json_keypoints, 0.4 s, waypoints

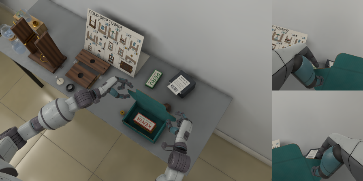R 696 -255 184, 46 66 -59, 88 -40 24, 21, tips 22 28 153, 23 85 155, 9 54 93. L 735 31 183, 28 -75 -60, -96 -17 -24, 21, tips 21 -27 153, 23 -82 155, 8 -55 93. Base. Camera 290 -377 1461, 33 26 -91, 46 -88 -9
{"right": {"points": [640.4, -334.8, 255.2, 677.6, -247.1, 179.4, 714.1, -263.8, 189.2], "thumb": [21.7, 27.5, 153.4], "index": [22.8, 84.5, 154.9], "middle": [8.7, 54.0, 92.8]}, "left": {"points": [701.0, 121.3, 255.1, 715.4, 27.7, 178.6, 754.5, 34.7, 188.4], "thumb": [21.3, -27.2, 153.3], "index": [22.7, -82.5, 155.3], "middle": [8.5, -54.6, 92.7]}, "base": [0.0, 0.0, 0.000]}

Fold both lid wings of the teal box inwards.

{"right": {"points": [640.9, -330.1, 251.7, 682.6, -244.5, 177.1, 710.1, -257.1, 184.5], "thumb": [21.7, 34.8, 153.4], "index": [23.5, 76.8, 154.9], "middle": [8.7, 54.0, 92.9]}, "left": {"points": [699.8, 116.9, 252.1, 719.7, 24.4, 177.0, 747.9, 29.4, 184.0], "thumb": [21.3, -34.5, 153.3], "index": [24.5, -72.3, 155.3], "middle": [8.4, -54.7, 92.8]}, "base": [-0.1, 0.0, 0.000]}
